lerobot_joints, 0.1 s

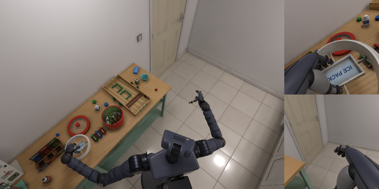R joints 8 47 11 114 33 -67 72, 571 -424 233, 56 37 -74, 65 -75 12, 96, tips 15 -26 115, 21 120 115, 4 120 117, -12 120 113, -28 117 92. L joints -9 53 58 78 58 -84 -13, 347 725 174, 8 -16 -98, -88 -47 0, 63, tips 17 -12 127, 25 -90 128, 1 -90 130, -18 -89 124, -30 -98 106. Torso joints 801. Base. Camera -101 169 1501, 54 -8 -84, -22 -98 -5
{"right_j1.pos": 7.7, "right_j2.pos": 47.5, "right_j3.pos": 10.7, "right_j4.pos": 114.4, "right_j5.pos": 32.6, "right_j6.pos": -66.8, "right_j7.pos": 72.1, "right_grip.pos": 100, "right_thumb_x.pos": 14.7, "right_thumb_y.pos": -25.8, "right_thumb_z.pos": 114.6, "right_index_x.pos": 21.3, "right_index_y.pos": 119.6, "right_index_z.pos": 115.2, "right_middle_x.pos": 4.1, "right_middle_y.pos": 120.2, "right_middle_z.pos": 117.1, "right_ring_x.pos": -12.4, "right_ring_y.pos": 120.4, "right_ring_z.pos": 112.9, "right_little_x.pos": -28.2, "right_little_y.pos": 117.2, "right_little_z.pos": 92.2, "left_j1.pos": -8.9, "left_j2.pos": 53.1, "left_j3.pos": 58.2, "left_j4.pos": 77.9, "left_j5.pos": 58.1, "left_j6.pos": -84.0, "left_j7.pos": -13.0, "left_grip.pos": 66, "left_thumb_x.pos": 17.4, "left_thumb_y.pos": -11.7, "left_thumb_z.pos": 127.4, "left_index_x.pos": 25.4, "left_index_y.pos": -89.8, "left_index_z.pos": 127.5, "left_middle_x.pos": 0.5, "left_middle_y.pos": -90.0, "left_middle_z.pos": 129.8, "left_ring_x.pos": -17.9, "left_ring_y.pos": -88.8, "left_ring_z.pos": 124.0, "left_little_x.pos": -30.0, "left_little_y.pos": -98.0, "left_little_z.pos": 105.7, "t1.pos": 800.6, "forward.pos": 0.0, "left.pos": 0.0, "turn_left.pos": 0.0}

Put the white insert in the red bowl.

{"right_j1.pos": 7.7, "right_j2.pos": 47.4, "right_j3.pos": 10.7, "right_j4.pos": 114.4, "right_j5.pos": 32.7, "right_j6.pos": -66.7, "right_j7.pos": 72.0, "right_grip.pos": 100, "right_thumb_x.pos": 15.2, "right_thumb_y.pos": -25.8, "right_thumb_z.pos": 115.1, "right_index_x.pos": 21.4, "right_index_y.pos": 119.3, "right_index_z.pos": 115.7, "right_middle_x.pos": 3.7, "right_middle_y.pos": 120.3, "right_middle_z.pos": 116.8, "right_ring_x.pos": -13.0, "right_ring_y.pos": 120.4, "right_ring_z.pos": 113.4, "right_little_x.pos": -28.0, "right_little_y.pos": 117.5, "right_little_z.pos": 92.5, "left_j1.pos": -6.6, "left_j2.pos": 52.5, "left_j3.pos": 51.9, "left_j4.pos": 83.1, "left_j5.pos": 59.2, "left_j6.pos": -84.2, "left_j7.pos": -9.0, "left_grip.pos": 50, "left_thumb_x.pos": 16.2, "left_thumb_y.pos": -33.2, "left_thumb_z.pos": 125.6, "left_index_x.pos": 27.2, "left_index_y.pos": -83.1, "left_index_z.pos": 128.1, "left_middle_x.pos": 0.2, "left_middle_y.pos": -85.2, "left_middle_z.pos": 130.1, "left_ring_x.pos": -18.9, "left_ring_y.pos": -80.8, "left_ring_z.pos": 124.2, "left_little_x.pos": -28.1, "left_little_y.pos": -98.2, "left_little_z.pos": 105.5, "t1.pos": 800.7, "forward.pos": 0.1, "left.pos": 0.0, "turn_left.pos": 0.0}
